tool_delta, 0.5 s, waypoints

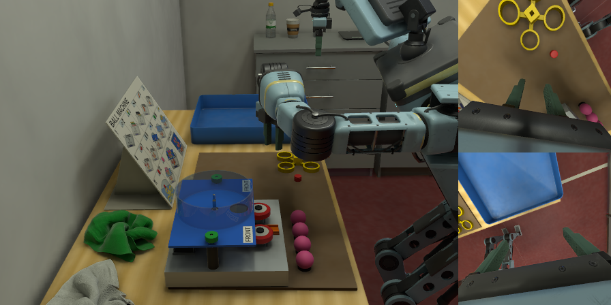R 324 438 1832, 0 100 0, 16 0 99, 110. L 114 593 1319, 0 100 -1, 58 0 -81, 39. Base. Camera 728, -1 42 91, 100 3 0

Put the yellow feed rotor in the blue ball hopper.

R500500500 L627465530500500570500 B500500500
